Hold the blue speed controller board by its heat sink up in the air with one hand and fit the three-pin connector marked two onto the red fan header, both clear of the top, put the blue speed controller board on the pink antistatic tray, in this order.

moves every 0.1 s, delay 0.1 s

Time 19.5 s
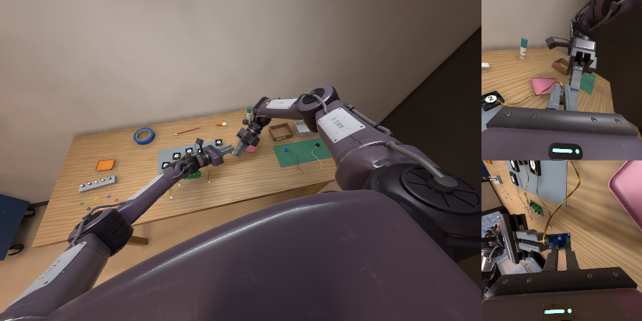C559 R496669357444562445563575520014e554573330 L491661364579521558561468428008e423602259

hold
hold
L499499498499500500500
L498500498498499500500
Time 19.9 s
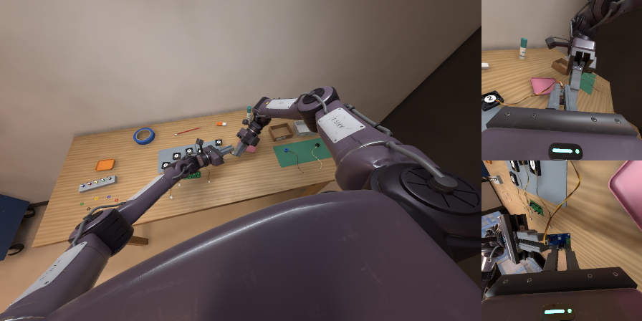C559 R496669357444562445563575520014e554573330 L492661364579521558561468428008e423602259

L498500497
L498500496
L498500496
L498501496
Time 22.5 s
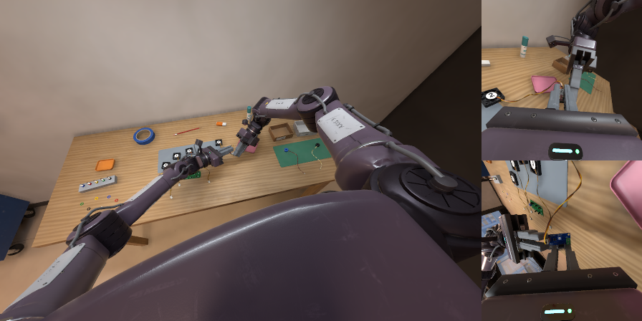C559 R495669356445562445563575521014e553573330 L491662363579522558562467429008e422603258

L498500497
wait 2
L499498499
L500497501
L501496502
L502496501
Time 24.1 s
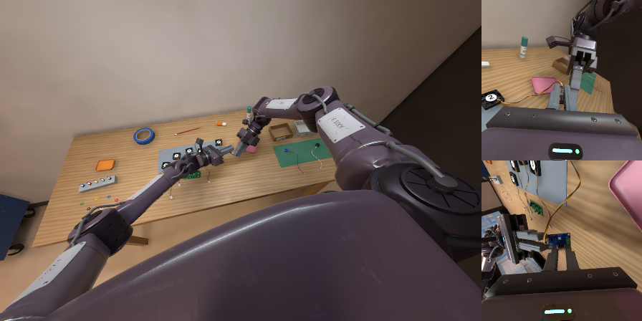C559 R496669357444562445563575520014e554573330 L491661364579522557562468428008e423602259

L499501496
L498501496
L498501496
L498501496
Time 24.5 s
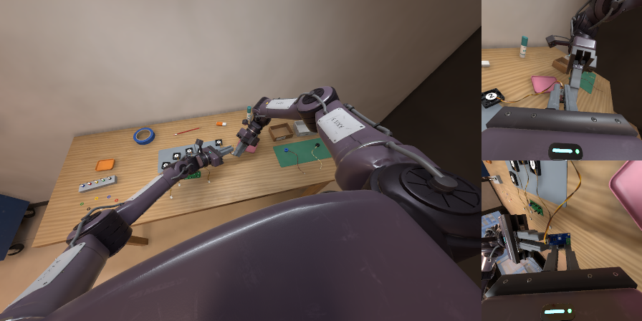C559 R496669357445562445563575520014e553573330 L491662363579522558562468428008e423602258

L498501496
hold
hold
L500498499
L501497501
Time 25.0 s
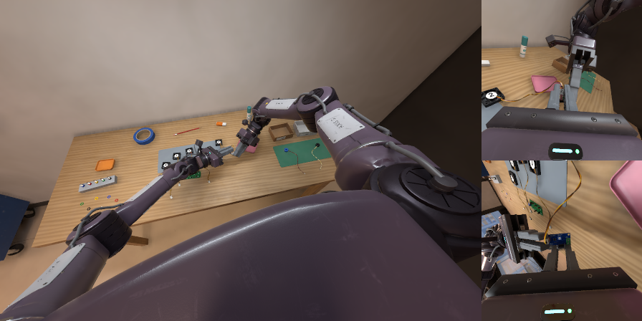C559 R496669356445562445563575521014e553574330 L491662363579522558562468428008e422603258

L502496502
L502496501
hold
L500497499
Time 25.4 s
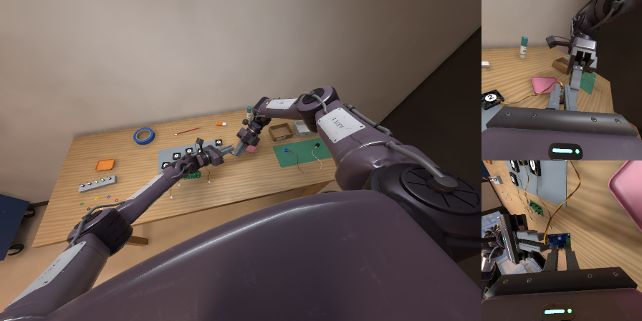C560 R496669357444562445563575520014e554573330 L491661364579522557562468428008e423602259

hold
hold
L499499498
L498499497500499499500
L498500496
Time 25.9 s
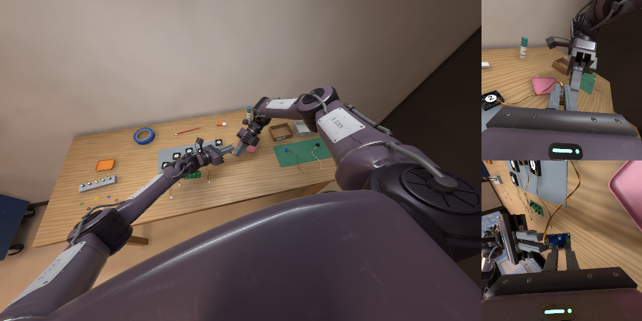C560 R496669357444562445563575520014e554573330 L491661364578522558562467429008e423602259

L499500496500499500500
L498500497
L498501497
L498501496
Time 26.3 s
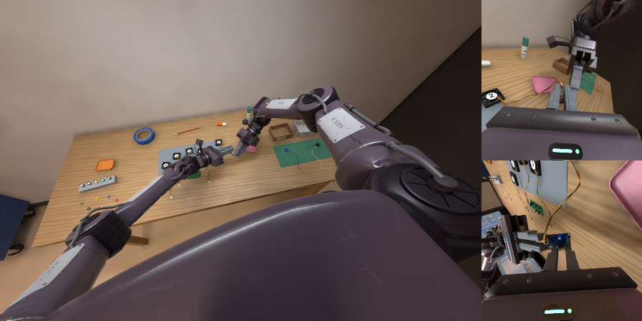C559 R496669357444562445563575520014e554573330 L491662364578522559562467429008e422603258

L497501496
hold
hold
L498500497
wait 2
L497501496499500500500
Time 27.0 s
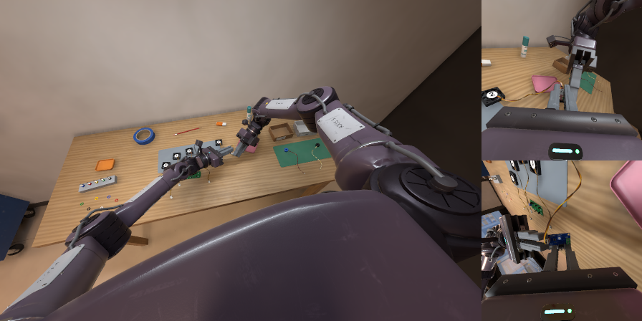C559 R496669356445562444563575521014e553573330 L491662363578522559562467429008e422603257

L496502495499499500500
L496503494499499500500
L495503494499499500500
L495504494498499500500
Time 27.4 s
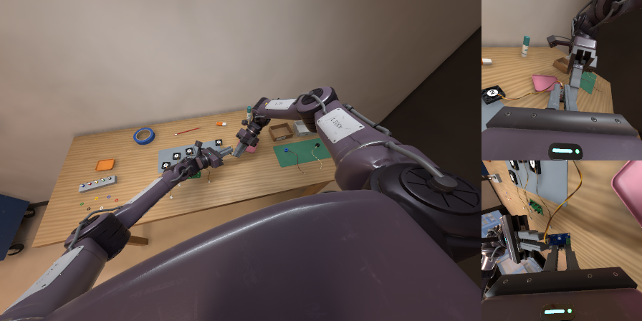C559 R495669356445562444563575521014e553574330 L490662363578521559563466430008e422603257

L495504493
L494505493498499501500
L494505493498499501500
L493506492498499501500
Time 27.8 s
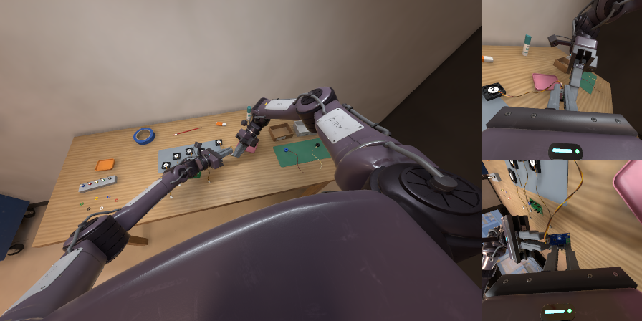C559 R495669356445562444563575521014e553574330 L490663362577521560564465431008e421604255

L493506492498499501500
hold
hold
hold
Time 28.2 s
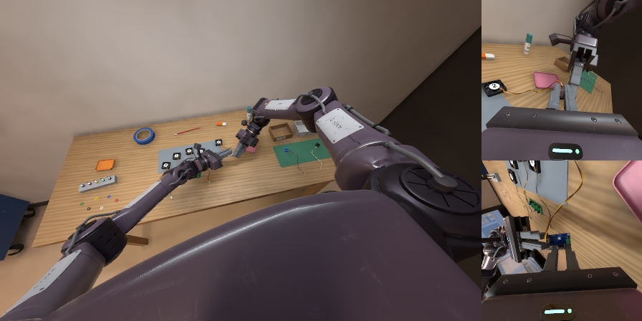C559 R495669356445562444563575521014e553574330 L489664361576522561564464432008e420605254

L497502497501502502500
L499500500502504502500
L501498501502503502500
L501497502
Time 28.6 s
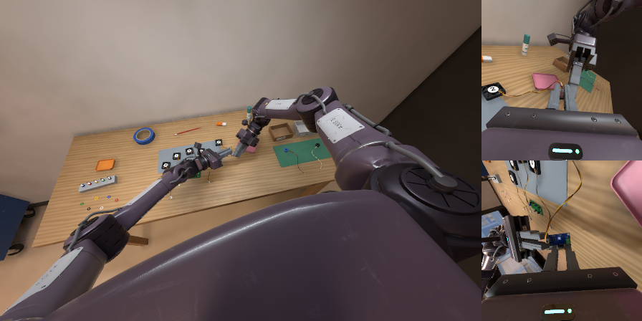C559 R495669356445562445563575520014e553574330 L490663362578522559562467429008e421604256

L501496501
L501496501
hold
hold
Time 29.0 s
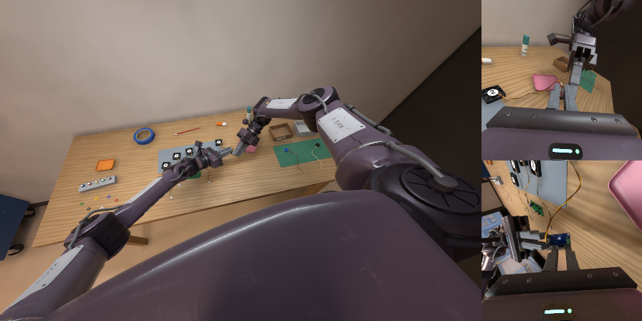C559 R496669357444562445563575520014e554573330 L490663363578522559563467429008e422603257

L499499499
L498499498
L498499498500500500500
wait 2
L499499499500500500510
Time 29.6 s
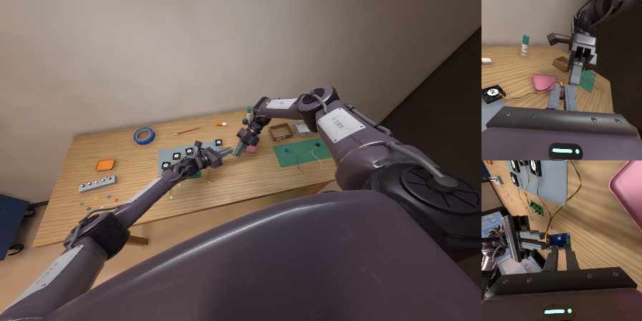C559 R496669357444562445563575520014e554573330 L490663362578522558562467429008e422603257

L499499499500500500505
hold
hold
hold
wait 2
